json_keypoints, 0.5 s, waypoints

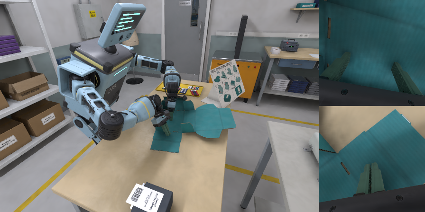R 514 -168 23, 46 -17 -87, -36 -93 -1, 2. L 491 36 15, -1 -1 -100, 11 -99 1, 85. Base. Camera 690 -885 650, -26 82 -51, 96 29 -2
{"right": {"points": [458.9, -148.3, 128.1, 517.6, -157.9, 23.3, 509.7, -178.4, 23.1]}, "left": {"points": [491.6, 37.0, 135.1, 496.8, -15.7, 15.3, 485.1, 88.3, 14.8]}, "base": [0.0, 0.0, 0.000]}

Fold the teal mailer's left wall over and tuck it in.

{"right": {"points": [459.8, -147.4, 127.5, 523.1, -143.8, 22.4, 504.4, -192.3, 22.3]}, "left": {"points": [492.2, 37.7, 119.8, 496.9, -15.7, 0.4, 485.2, 88.2, -0.8]}, "base": [0.0, 0.1, 0.000]}
